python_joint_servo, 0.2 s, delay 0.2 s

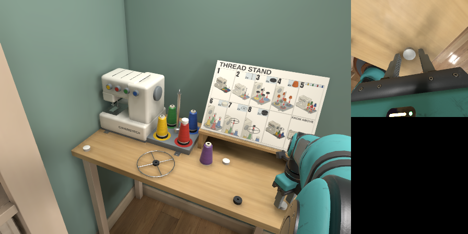R joints 97 -7 126 0 61 127, 0 -471 24, 0 0 -100, -70 -72 0, 43. Base. Camera 164 133 632, 32 -80 -51, -92 -39 4
arm.servo_j([1.698, -0.123, 2.201, -0.003, 1.066, 2.215])
arm.gripper.move(0.043)
base.move(0.000, 0.000, 0.000)

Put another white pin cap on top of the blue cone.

arm.servo_j([1.698, -0.116, 2.215, -0.003, 1.045, 2.215])
